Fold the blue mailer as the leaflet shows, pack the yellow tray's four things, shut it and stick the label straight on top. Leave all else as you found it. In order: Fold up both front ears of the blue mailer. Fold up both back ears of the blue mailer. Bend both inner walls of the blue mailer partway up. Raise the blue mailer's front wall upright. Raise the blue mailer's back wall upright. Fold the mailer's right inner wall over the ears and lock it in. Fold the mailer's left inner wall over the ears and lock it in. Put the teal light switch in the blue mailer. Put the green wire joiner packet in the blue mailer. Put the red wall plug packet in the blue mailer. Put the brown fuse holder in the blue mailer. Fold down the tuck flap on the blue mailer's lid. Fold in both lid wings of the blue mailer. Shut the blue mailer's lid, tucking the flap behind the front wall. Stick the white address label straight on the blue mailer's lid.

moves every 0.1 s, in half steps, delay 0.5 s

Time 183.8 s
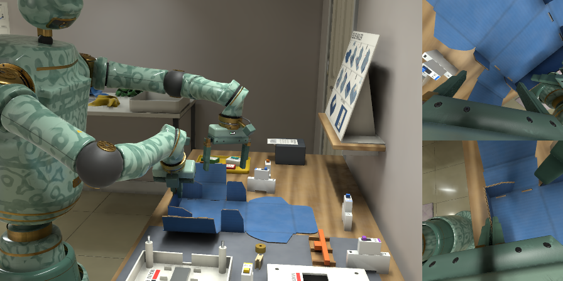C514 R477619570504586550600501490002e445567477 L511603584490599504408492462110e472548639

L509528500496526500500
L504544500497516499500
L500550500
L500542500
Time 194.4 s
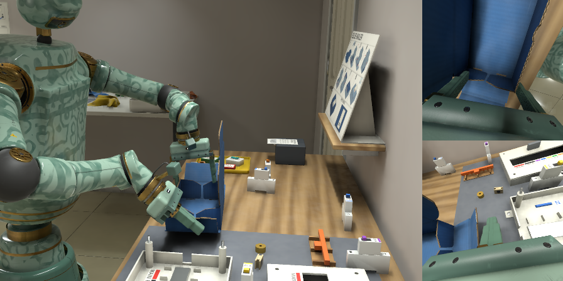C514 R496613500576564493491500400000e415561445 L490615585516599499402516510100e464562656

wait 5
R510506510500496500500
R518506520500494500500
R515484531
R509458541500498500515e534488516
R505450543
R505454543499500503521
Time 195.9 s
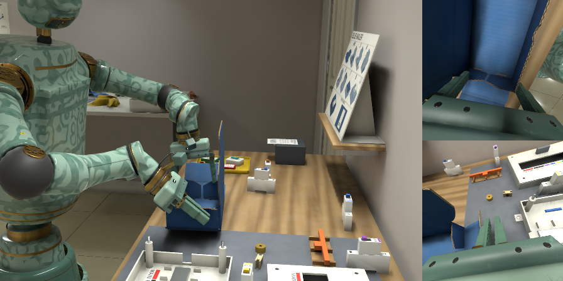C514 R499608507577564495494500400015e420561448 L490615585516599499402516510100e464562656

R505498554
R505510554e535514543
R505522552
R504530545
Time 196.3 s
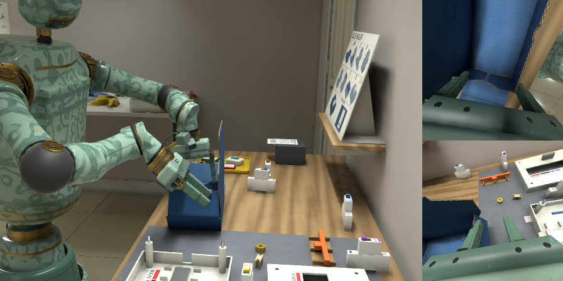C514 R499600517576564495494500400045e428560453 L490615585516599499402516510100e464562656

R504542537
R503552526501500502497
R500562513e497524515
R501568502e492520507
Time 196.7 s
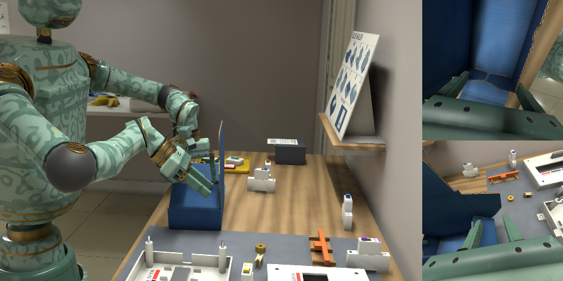C514 R500600529577564495493500400045e436563461 L490615585516599499402516510100e464562656

R497578490499498514500e493512499 L499518503500500509500
R506504499501500502500 L506504499500500500504
R508496507504500498500
R513500502
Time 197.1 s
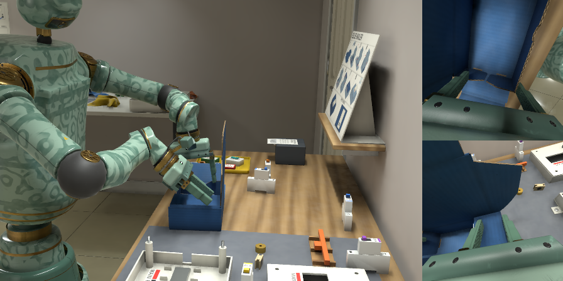C514 R501609536577563495493500400042e439569469 L490615585516599499402516510100e464562656

L498502501500500504500
hold
hold
hold
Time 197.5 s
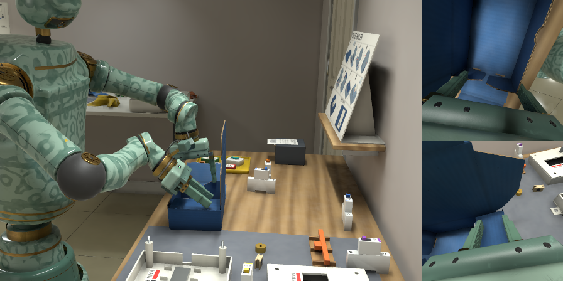C514 R501609536580560493493497400042e438571470 L490615585518598499402518510104e464563656

R498500492505502504500 L500508500
R499496485507504505500 L500512500
R500498479509504504500 L503514501
R500502479512502505518 L505516502499500503497
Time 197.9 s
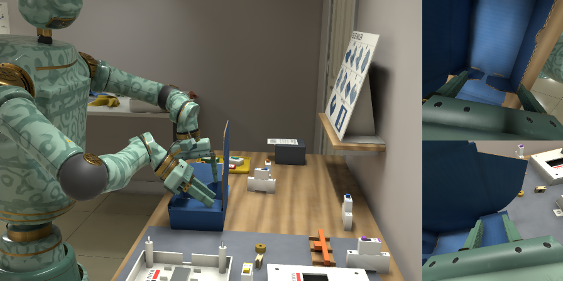C514 R502609536580560493493498400042e439571470 L491615585517599499402517510103e464562656

R500506479516500505500 L505514502500500504500
R498508480520500503534e476486465 L501516502501500506497
R500514488527500499500
R503514501533500498500 L501516502500500504497
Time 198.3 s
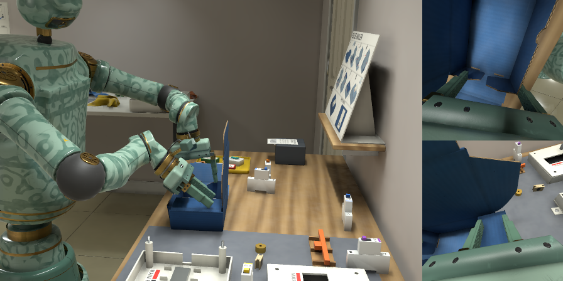C514 R502609534578562494491501400042e438570469 L491616585517598498402517510103e464563656

R502516508535500497500
R502514512535500497495 L498516501501500506500
R503510519530500497500
R503508521524500498487
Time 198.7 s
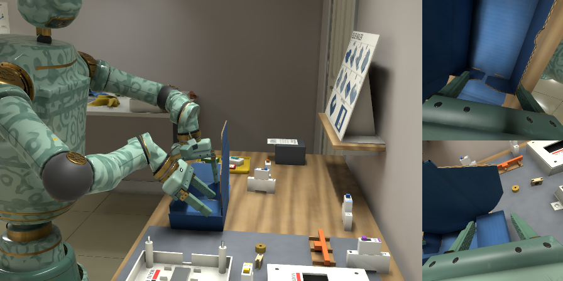C514 R501610530577564502490515402077e434568463 L492616585518598498402518510098e464563656

R503504519515498499500
R502506520 L498516501
R502508520503498501490
R501508518504498500490
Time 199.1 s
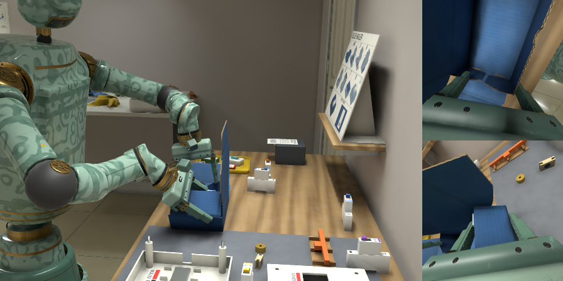C514 R502613532578560518491540409072e427570458 L492616585518598499402519510096e464563656

R500508516507498501490
R501508515507498501490
Re504500503
hold
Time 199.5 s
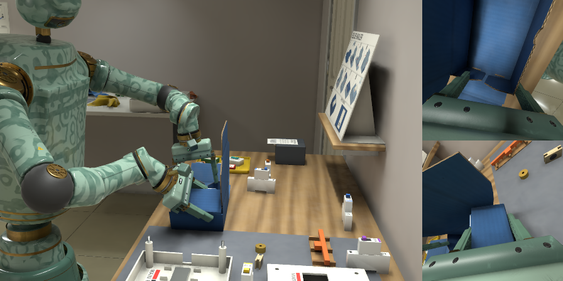C514 R502613533579558521491546412063e426572458 L492616585519598499402519510096e464563655

hold
hold
hold
R499506494505498502523
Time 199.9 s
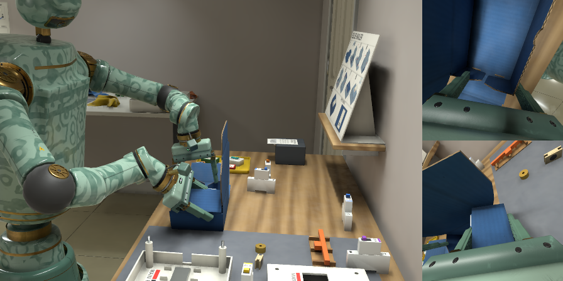C514 R502613534579558521490545411062e426573458 L492616585519598499402519509096e464563655

R496500475501500502500
R496472459488500502500
R496440452474500503500
R496434443466500505500e507440476
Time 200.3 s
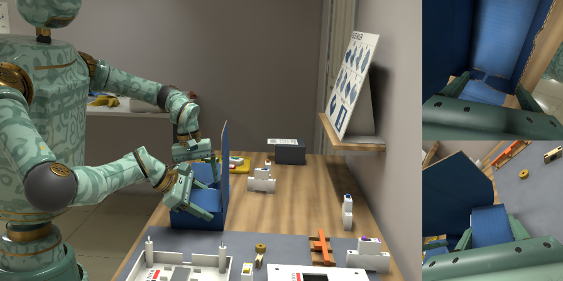C514 R502613534579558521490545411062e427572458 L492616585519598499402519509096e464563655

R496442434463500504485e502440474
R496464425462500505500
R493488420464500506467
R493510424472500504500
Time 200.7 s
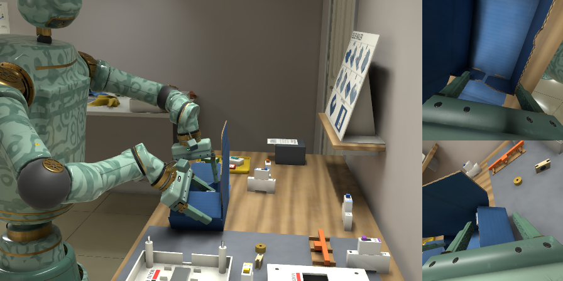C514 R501609528578560517490539408085e425569455 L492616585519598499402519509096e464563656

R495524432481500503480
R497538449
R498544467497500499500
R499530485
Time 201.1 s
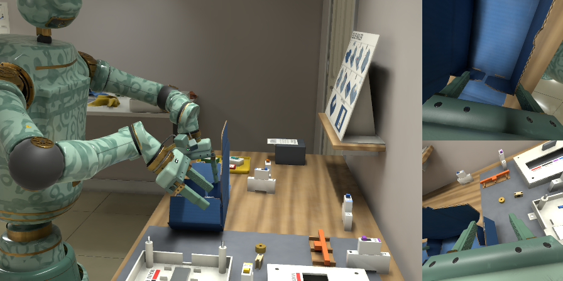C514 R499599513577564500489513401055e425558449 L492616585519598499402519509096e464563656

R500510496
hold
hold
R506508519515500499512
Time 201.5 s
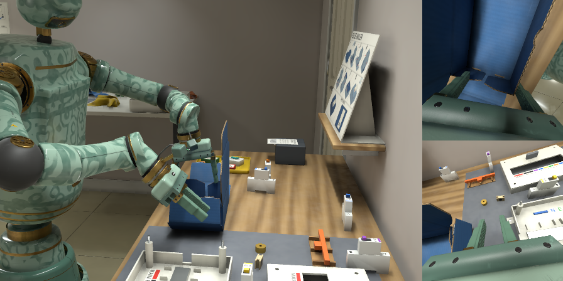C514 R498605499576565493489501401030e418556444 L492616585519598499402519509096e464563656

R510514543530500497527e506508506
R510508560535500497500
R510498572537500496500
R510492572537500496500
R509490566537500496500
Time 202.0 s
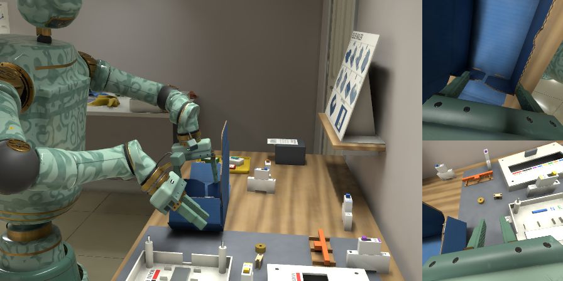C514 R498607498576565493489501401030e416557444 L492616585519598499402519509096e464563656

R509494563537500496500
R507504560537500496503e507526517
R507518558537500496500
R506526553532500496497
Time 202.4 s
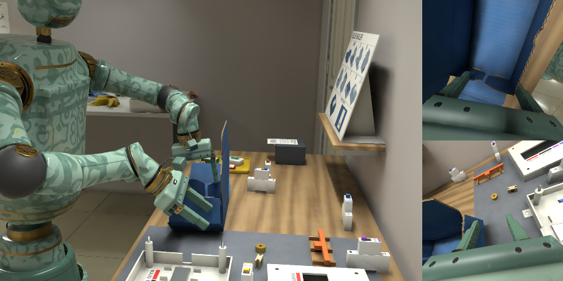C514 R500608511578562508490526404057e418561446 L492616585519598499402519509096e464563656

R504528545
R505524538498498501494
R503522526482498505500
R501526515470496507494
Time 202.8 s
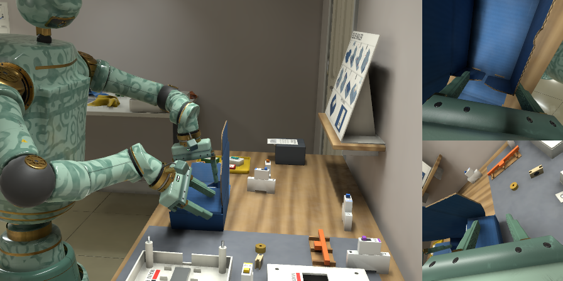C514 R501608525579555525490552415060e420567450 L492616585519598499402519509096e464563655

R500526509466494512500e540486524
R500526504465494515494
R502524499464494517500
R500524496465494519494
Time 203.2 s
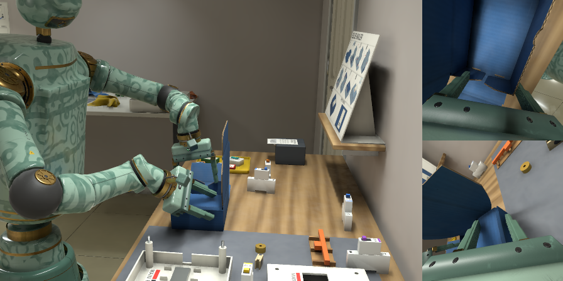C514 R502612534580551531491562422055e422574456 L492616585519598499402519510096e464563655

R499520489465496519500
R500520487465496519500 L496514502
R500514487463498516500e533484532 L496508502
R500508488464500508500e532488533 L496504502
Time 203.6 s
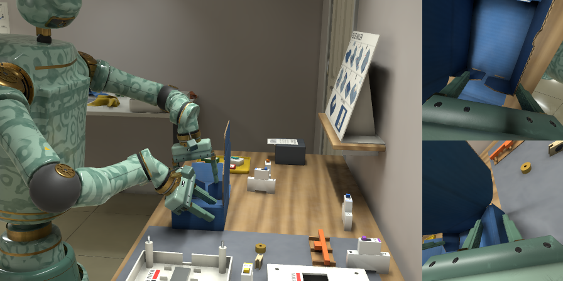C514 R502617536576562519490541409043e429573461 L492616585519598499402519510096e464563655

R501504493477500504500 L496502502
R499500498489500501462
R499498498
hold
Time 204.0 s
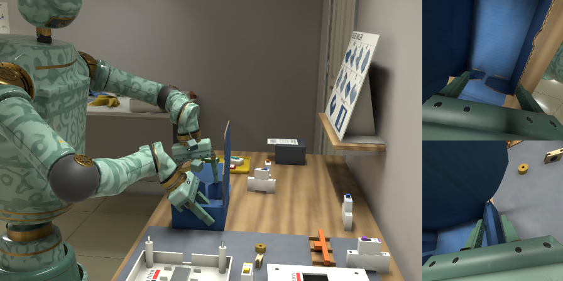C514 R502621535566575504489514402038e436570467 L492616585519598499402519510096e464563655

R500500500
R500498500
hold
hold
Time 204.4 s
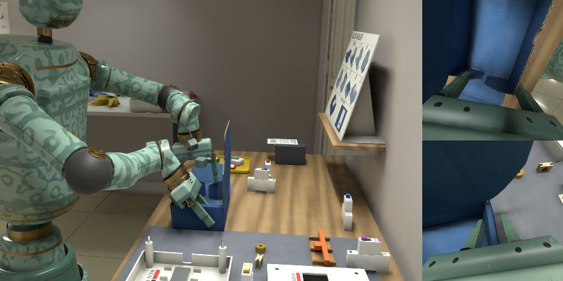C514 R502622533563577490490496401026e441568472 L492615585517598499402517510095e464562656

hold
hold
hold
R497500499
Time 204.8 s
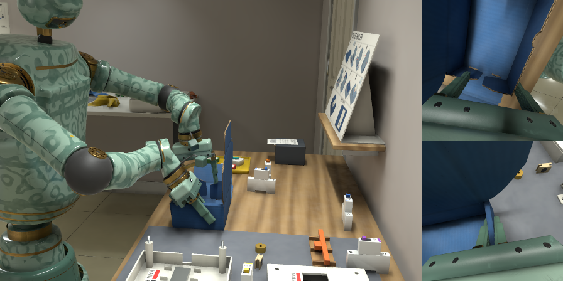C514 R502622533563577490489496401008e441568472 L492616585516599499402516510095e464562655

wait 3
R499508498498498501508
R499514498
R497516499
R497520499496500502508
R498526496
R498530496496500502508
R498534496
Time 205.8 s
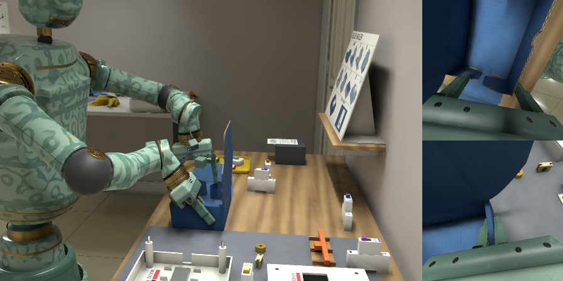C514 R502623533563577491489497401009e441569472 L492616585516599499402516510095e464562655

R498538496
hold
hold
hold
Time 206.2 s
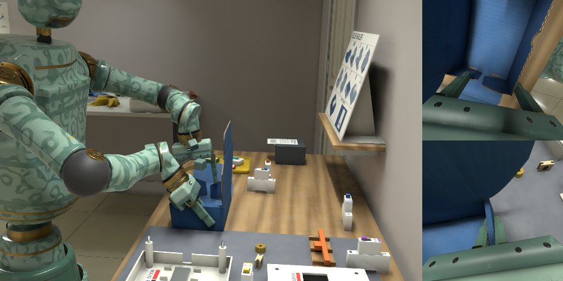C514 R502624533564577491490497401010e440569472 L491616585516599499402516510095e464562655

hold
R501534497
R501536497
hold
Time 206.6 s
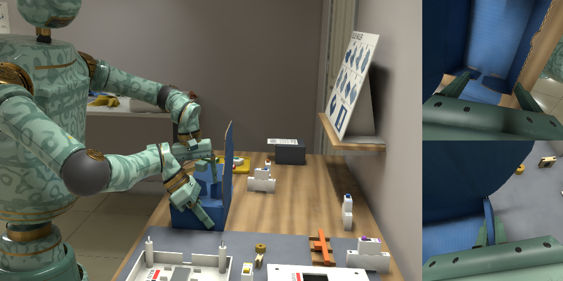C514 R502625533562578491490497401010e440570472 L491616585516599499402516510095e464563655

R501536497497500495500
hold
R503536496497500495500
hold
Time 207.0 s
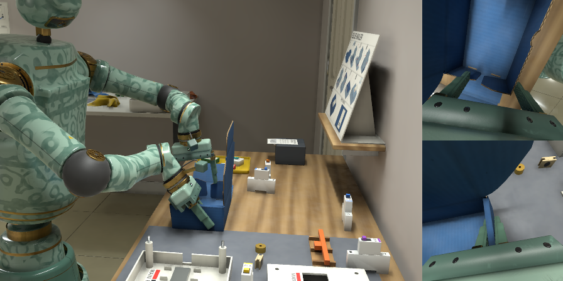C514 R502625533561578491490497401010e440570472 L491616585516599499402516510095e464563655

R503534496
R503530496496500493516
R503518496
R503504496494500494500
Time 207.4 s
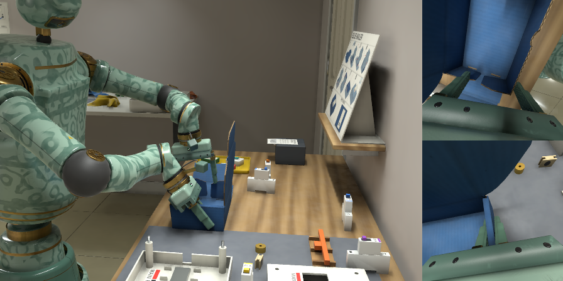C514 R502625533561579491489497401010e440570472 L491616585516599499402516510095e464563655

R504490498e504496503
R504486500495500491500e504492503 L500498500
R503488501
hold
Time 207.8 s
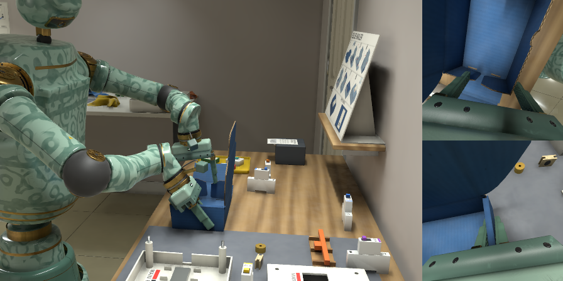C514 R501625533560579491489497401025e440570472 L491616585516599499402516510095e464563655

hold
hold
hold
hold
